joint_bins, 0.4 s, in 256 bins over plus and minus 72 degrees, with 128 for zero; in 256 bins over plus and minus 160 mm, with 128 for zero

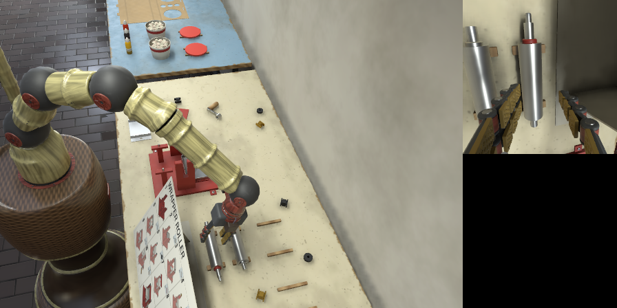R joints 34 35 27 68 -3 66 58, 532 -356 94, -26 12 -96, -97 -1 26, 56. Torso joints 221. Base. Camera 383 -959 1176, 20 64 -74, 97 -26 4

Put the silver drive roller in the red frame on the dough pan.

128 130 129 127 128 126 128 108 128 128 128 128
